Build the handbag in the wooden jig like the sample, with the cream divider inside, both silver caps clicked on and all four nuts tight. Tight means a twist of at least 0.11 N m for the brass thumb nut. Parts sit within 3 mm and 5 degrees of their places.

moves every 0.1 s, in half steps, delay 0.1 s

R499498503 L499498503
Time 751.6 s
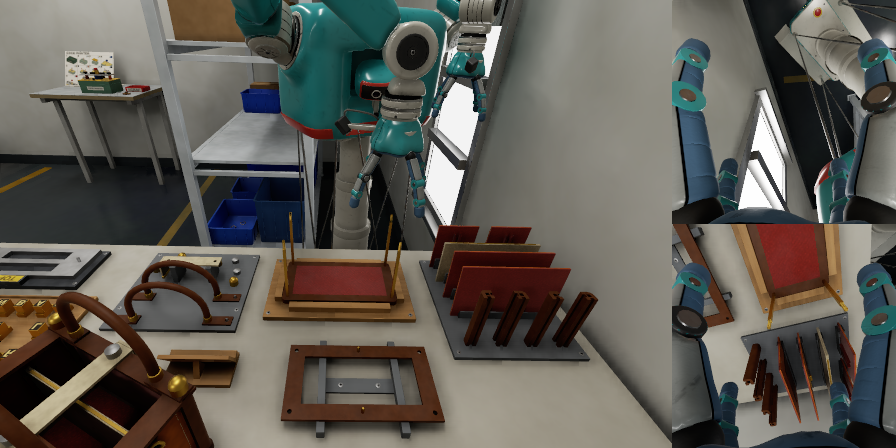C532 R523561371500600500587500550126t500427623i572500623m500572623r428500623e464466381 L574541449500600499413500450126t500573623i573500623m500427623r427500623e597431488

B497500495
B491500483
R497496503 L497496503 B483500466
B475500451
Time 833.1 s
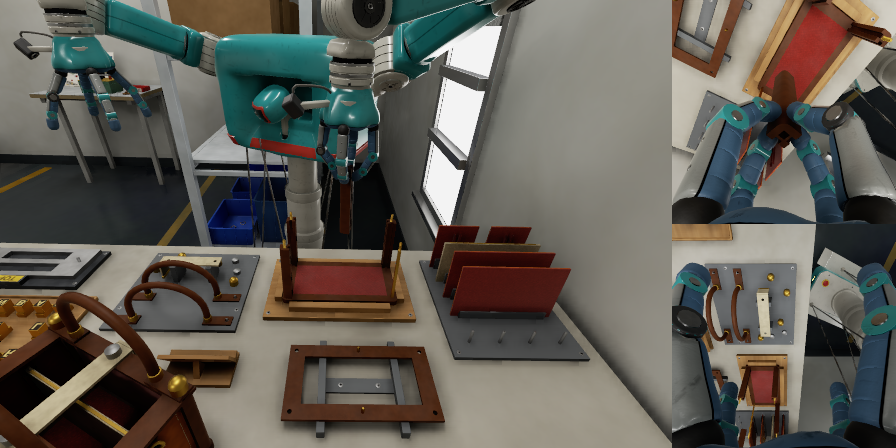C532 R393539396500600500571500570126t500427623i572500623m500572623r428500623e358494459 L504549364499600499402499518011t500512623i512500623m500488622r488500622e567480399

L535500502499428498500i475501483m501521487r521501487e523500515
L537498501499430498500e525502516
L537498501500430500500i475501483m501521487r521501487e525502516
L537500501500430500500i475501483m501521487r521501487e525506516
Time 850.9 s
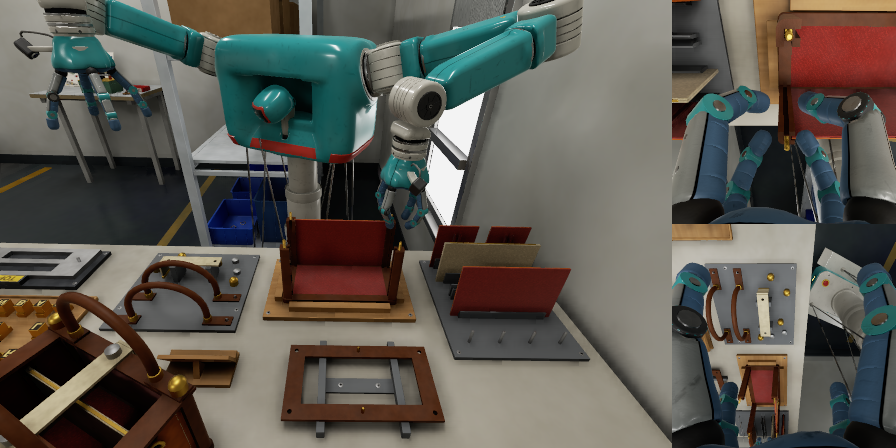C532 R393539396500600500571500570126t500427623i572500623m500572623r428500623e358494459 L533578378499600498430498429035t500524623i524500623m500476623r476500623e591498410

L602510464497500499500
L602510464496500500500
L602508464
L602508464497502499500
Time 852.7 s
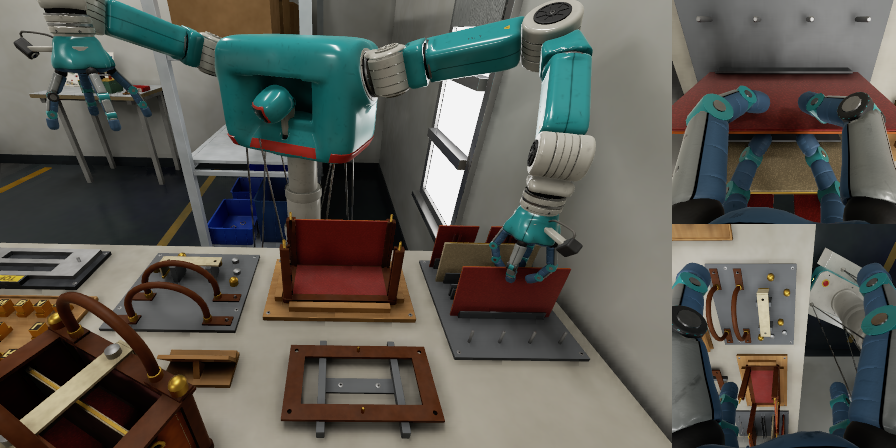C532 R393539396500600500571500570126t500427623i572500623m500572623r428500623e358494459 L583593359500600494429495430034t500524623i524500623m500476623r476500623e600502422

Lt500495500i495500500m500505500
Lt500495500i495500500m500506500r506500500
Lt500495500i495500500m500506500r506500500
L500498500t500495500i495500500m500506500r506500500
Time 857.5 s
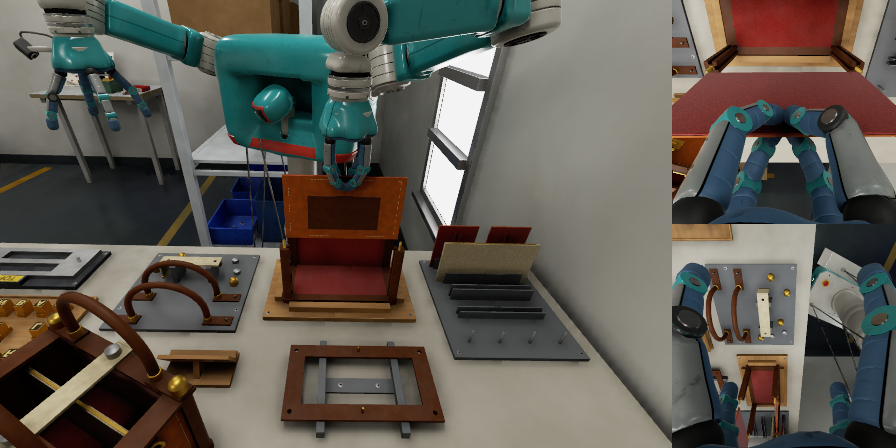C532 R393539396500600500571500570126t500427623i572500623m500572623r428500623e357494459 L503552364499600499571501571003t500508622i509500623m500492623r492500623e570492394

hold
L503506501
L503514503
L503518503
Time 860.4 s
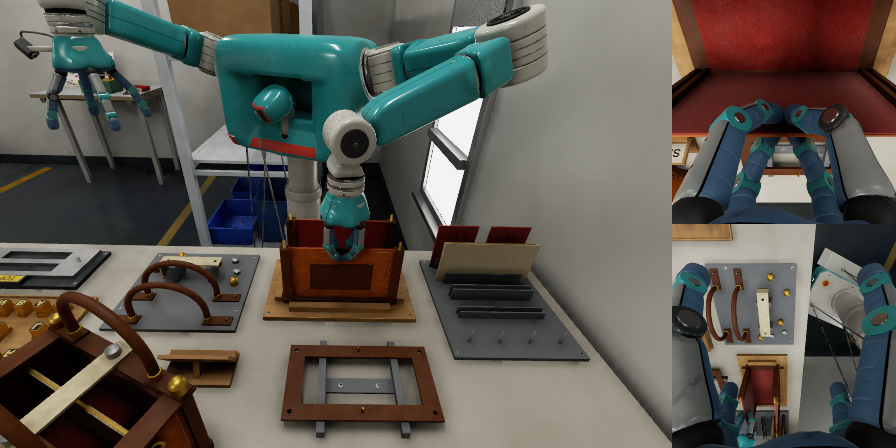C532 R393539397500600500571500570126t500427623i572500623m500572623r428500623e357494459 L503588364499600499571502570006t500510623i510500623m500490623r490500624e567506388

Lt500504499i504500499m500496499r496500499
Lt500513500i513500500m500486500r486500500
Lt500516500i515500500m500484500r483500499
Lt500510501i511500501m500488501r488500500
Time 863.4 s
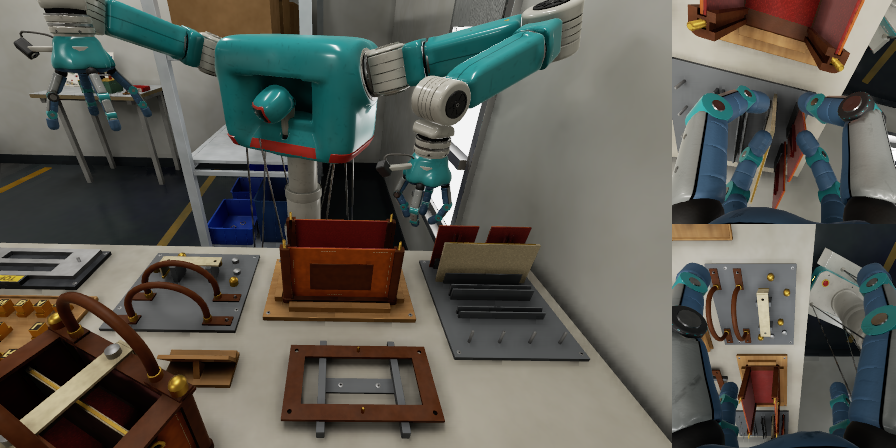C532 R393539396500600500571500570126t500427623i572500623m500572623r428500623e358494459 L543578382501600500410501544034t500524623i524500623m500476623r476500623e599499421

L550508524500430500500
L550508524502430499500e521504550
L550508524501430497500e518504549
L550508524499430498500e514502550
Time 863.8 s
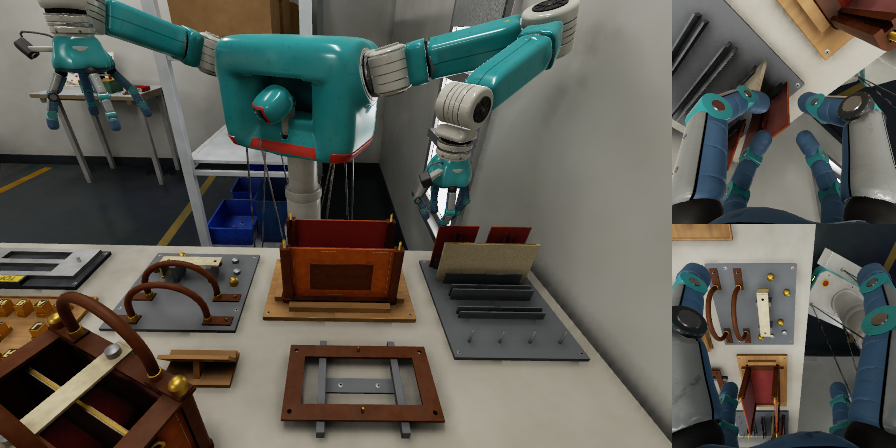C532 R393539397500600500571500570126t500427623i572500623m500572623r428500623e358494459 L554580387500600502400501491034t500524623i524500623m500476623r476500623e604500432

L550510526500430500500e513502551
L547512523500434500500e511502547
L537522518500448500500
L526530512502464499500
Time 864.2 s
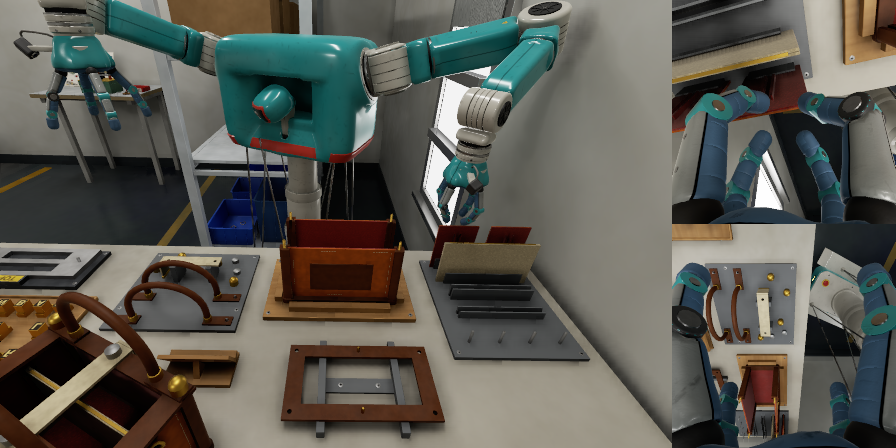C532 R393538397500600500571500570126t500427623i572500623m500572623r428500623e358494459 L565583392500600502419501442034t500524623i524500623m500476623r476500623e607500443

L513530506502482499500
L505526502
L501516502
hold
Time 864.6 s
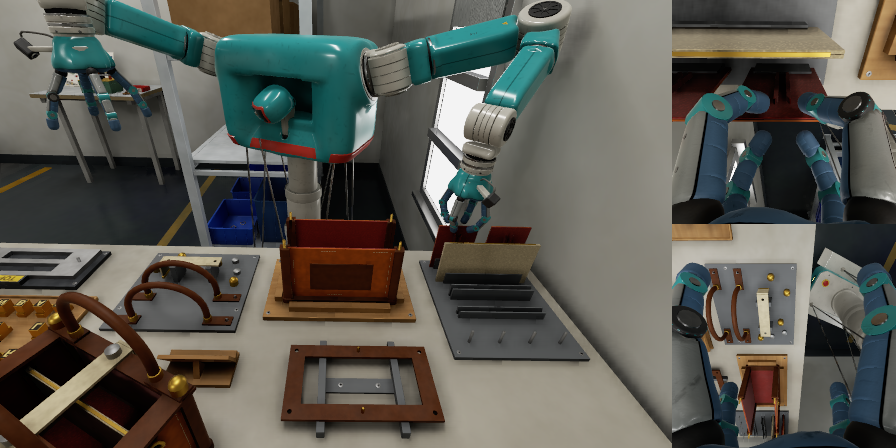C532 R393539396500600500571500570126t500427623i572500623m500572623r428500623e358494459 L568590394499600503430502429034t500524623i524500623m500476623r476500623e607500443

hold
hold
L502500499
L502502499497502499500t500497500i497500500m500504500r503500500
L503500501t500496500i496500500m500505500r504500500
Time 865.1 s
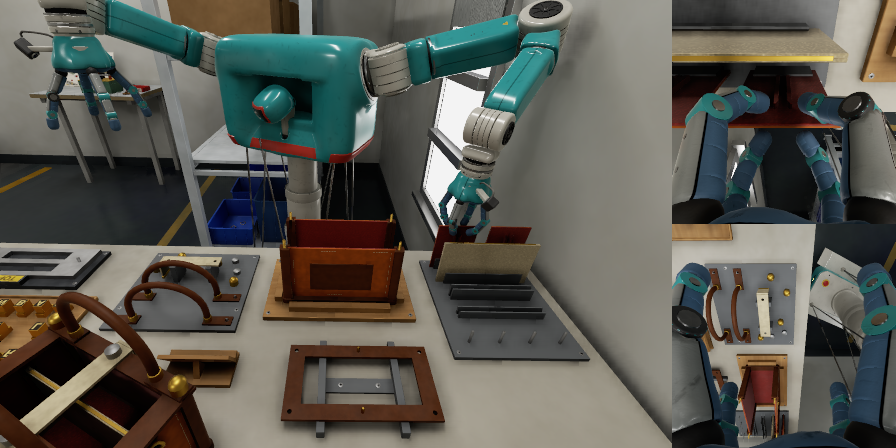C532 R393539397500600500571500570126t500427623i572500623m500572623r428500623e358494459 L569591394500600503429501429034t500524623i524500623m500476623r476500623e606500442

Lt500496500r504500500
Lt500496500i496500500m500505500r504500500
Lt500496500i496500500m500505500r504500500
Lt500496500i496500500m500505500r504500500
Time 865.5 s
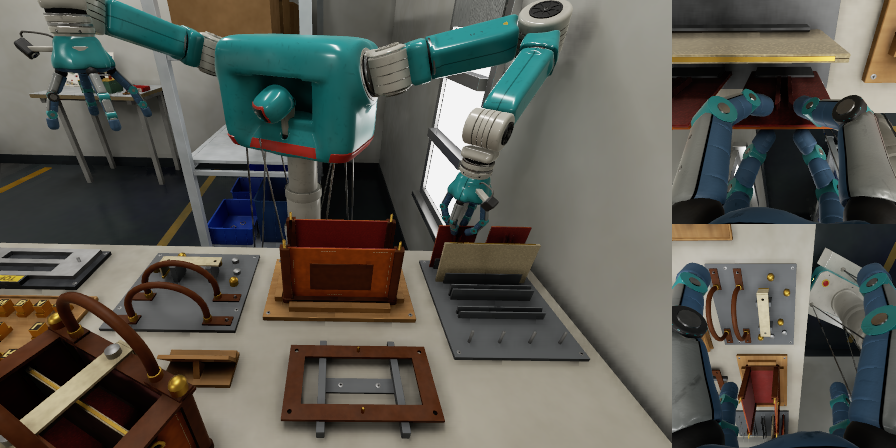C532 R393539397500600500571500570126t500427623i572500623m500572623r428500623e358494459 L569592394500600502429501430024t500519623i520500623m500481623r480500623e606500442

Lt500496500i496500500m500505500r504500500
Lt500496500i496500500m500505500r504500500
Lt500496500i496500500m500505500r505500500
Lt500496500i495500500m500505500r505500500
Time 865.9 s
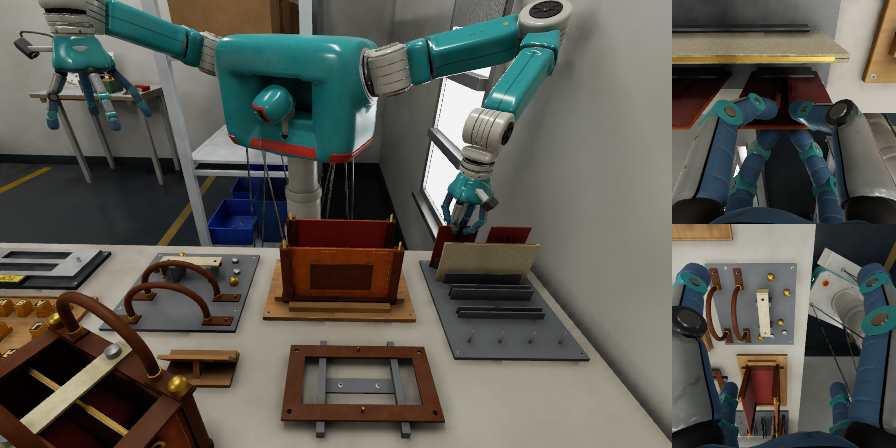C532 R393539397500600500571500570126t500427623i572500623m500572623r428500623e358494459 L569592394500600502429501430014t500514623i515500623m500487623r485500623e606500442

Lt500496500i495500500m500506500r505500500
Lt500496500i495500500m500506499r505500500
Lt500501500i495500500m500501499r505500500
Lt500499499i498500499m500504498r502500499
Lt500491495i488500493m500514492r512500493
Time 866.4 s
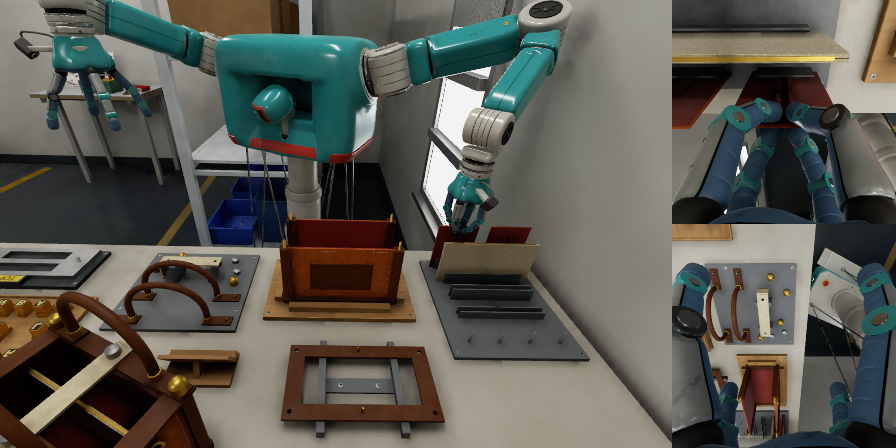C532 R393539397500600500571500570126t500427623i572500623m500572623r428500623e358494459 L569591394500600502429501430009t500512623i511500624m500490624r490500624e606500442

Lt500483490i478500485m500524484r521500485
L500496500t500480487i473500479m500530478r527500480
L500486500i474500481m500528479r525500481
L500472500t500483489r524500482
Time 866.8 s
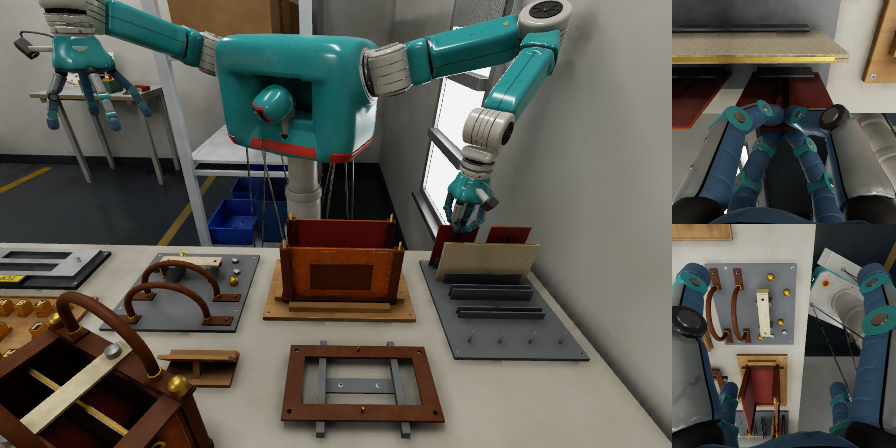C532 R393539396500600500571500570126t500427623i572500623m500572623r428500623e358494459 L569591394500600502429501430002t500508622i509500622m500493623r492500622e606500442

L500456500
L499446498
L493452498500496500500
L484460497500490500500e502506506
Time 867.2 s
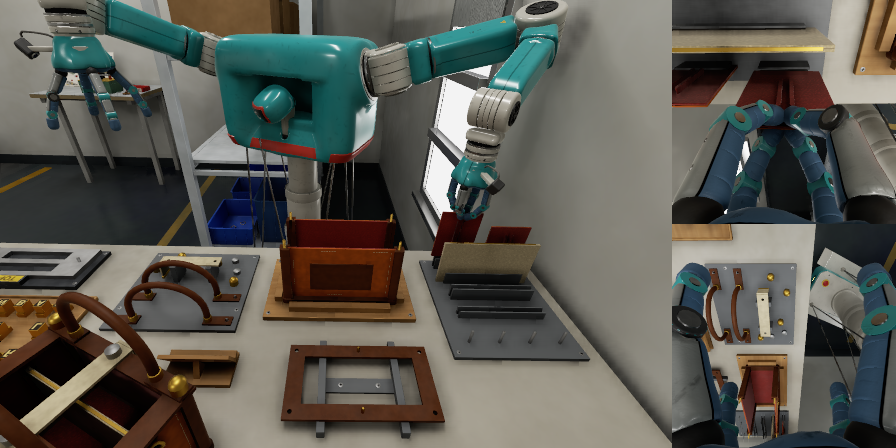C532 R393538397500600500571500570126t500427623i572500623m500572623r428500623e358494459 L568582393500600502429501430002t500508622i509500622m500493623r492500622e607499447

L466452494500482500500e501508491
L450438491500476500500
L436428490500470500500
L431422487500466500500
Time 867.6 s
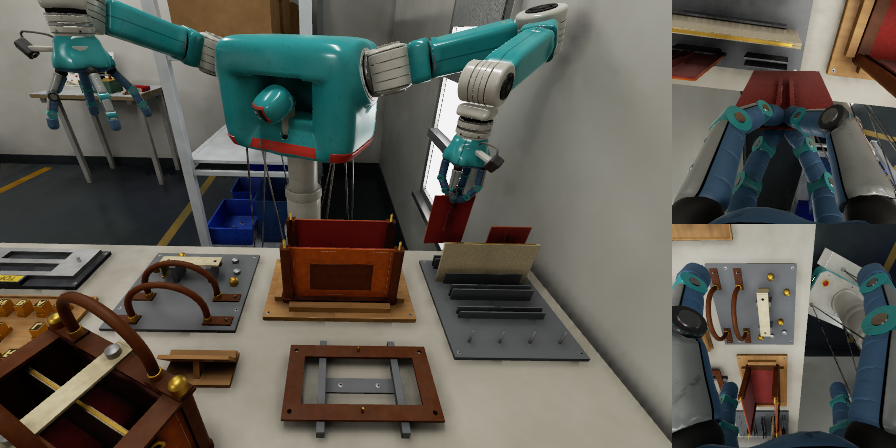C532 R393538397500600500571500570126t500427623i572500623m500572623r428500623e358494459 L560570392500600502441501420002t500508622i509500622m500493623r492500622e607500445

L429420488500464500500
L429424488501464502500
L429436488501464502500
L427450487500464500500
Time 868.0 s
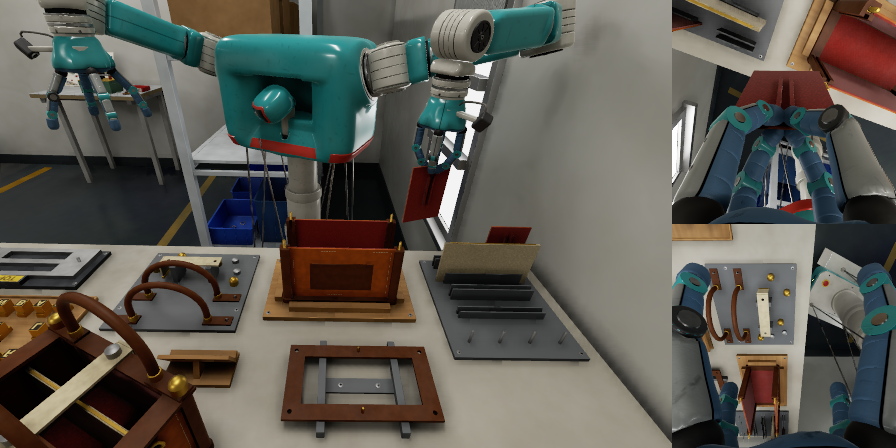C532 R393539397500600500571500570126t500427623i572500623m500572623r428500623e358494459 L542552389498600501468501405002t500508622i509500622m500493623r492500622e602497430

L425470488500462500500
L425488488500462500500
L427496487500462500500
L429500486498462501500
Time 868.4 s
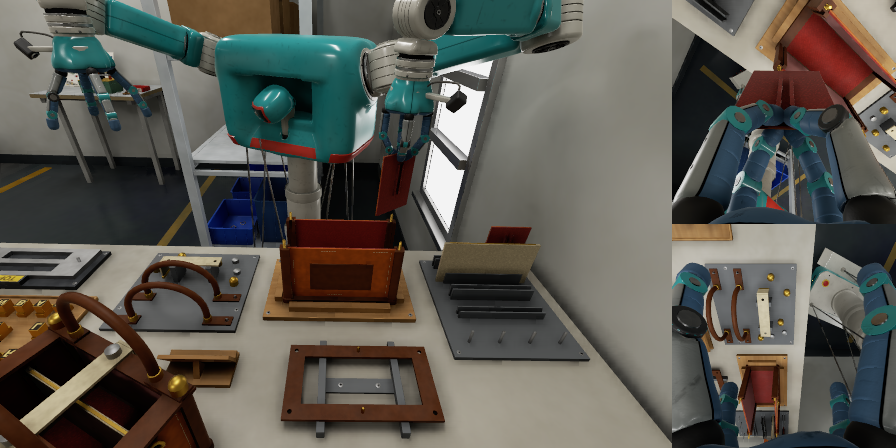C532 R393539396500600500571500570126t500427623i572500623m500572623r428500623e358494459 L527548386499600501492501400002t500508622i509500622m500493623r492500622e595495418

L427500487498462501500e443484440
L427498487500464500500e438482444
L427498487499464498500
L427500489499462498500
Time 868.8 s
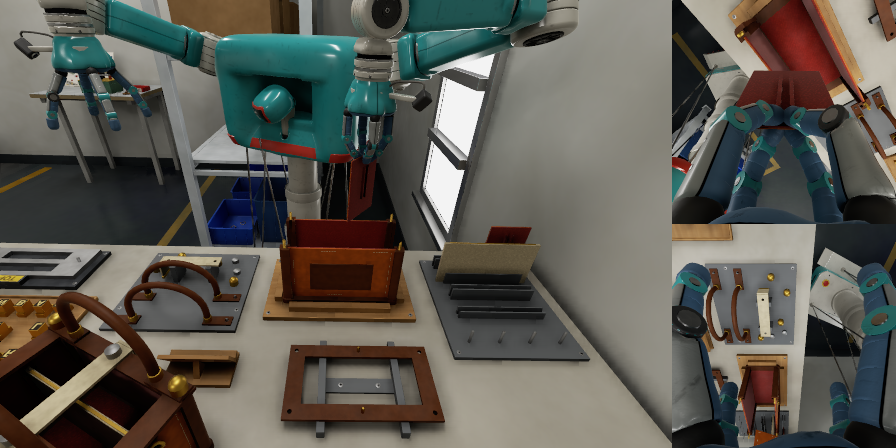C532 R393539396500600500571500570126t500427623i572500623m500572623r428500623e357494459 L510549383499600501520501402002t500508622i509500622m500493623r492500622e583492404

L427498489500462500500
L427498487498462501500
L427498487498464501500
L427500489500464500500
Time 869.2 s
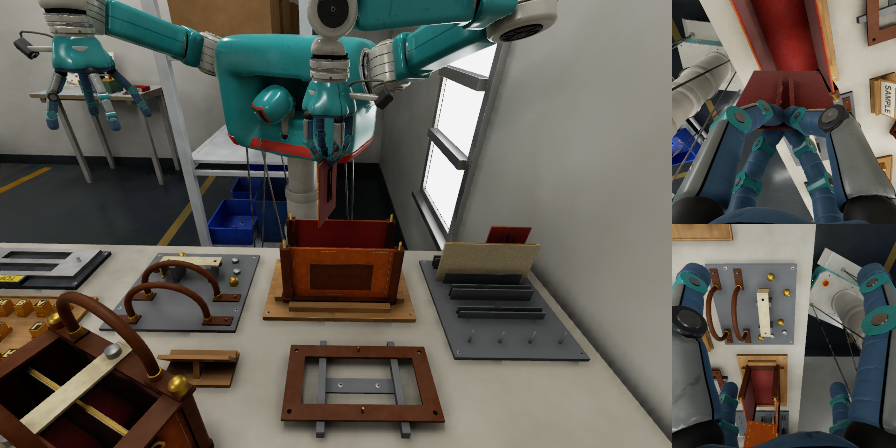C532 R393539396500600500571500570126t500427623i572500623m500572623r428500623e358494459 L494549380499600500547500412002t500508622i509500622m500493623r492500622e568490394

L434500488500466500500
L441502490500470500500e440492482
L455504493498476501500
L471504496498484501500
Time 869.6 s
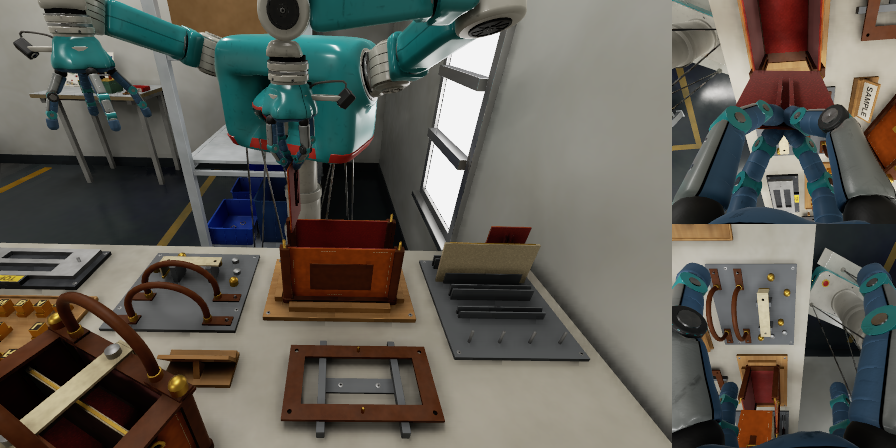C532 R393539396500600500571500570126t500427623i572500623m500572623r428500623e358494459 L479550377500600500567500426002t500508622i509500622m500493623r492500622e553489388

L487502500
hold
hold
hold
hold
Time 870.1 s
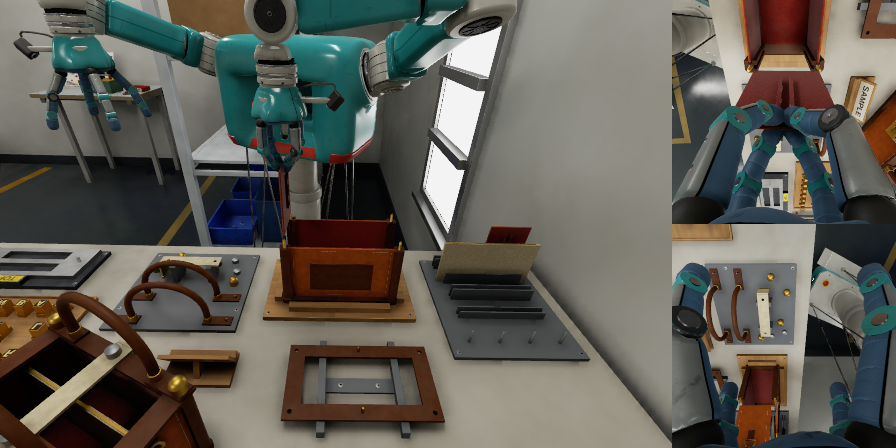C532 R393539396500600500571500570126t500427623i572500623m500572623r428500623e358494459 L477551377499600500570500429002t500508622i509500622m500493623r492500622e549489387

hold
L503496501
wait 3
L501506502502498499500
L501516502504498500500
L501520502
